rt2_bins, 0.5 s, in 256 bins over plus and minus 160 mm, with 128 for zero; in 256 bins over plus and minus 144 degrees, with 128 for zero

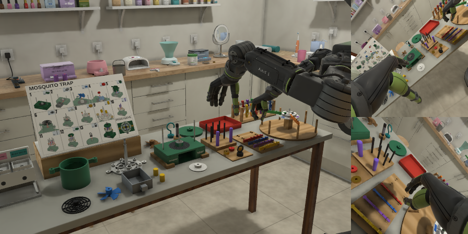R 470 -12 112, -1 0 -100, 100 8 -1, 16, tips 15 31 125, 24 62 125, 7 62 126, -10 40 66, -21 39 60. L 289 453 310, 0 -1 -100, -94 35 0, 96, tips 15 12 123, 21 -106 124, 4 -106 125, -13 -107 122, -28 -104 102. Base. Camera -386 1272 646, 71 -62 -33, -66 -75 -2

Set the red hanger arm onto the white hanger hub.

0 131 136 75 128 128 117 213 128 128 128 128 128 128 128 128 128 128 128 128 128 128 128 128 127 128 128 128 128 0 128 128 128 128 128 128 128 128 128 128 128 128 128 128 128 128 128 128
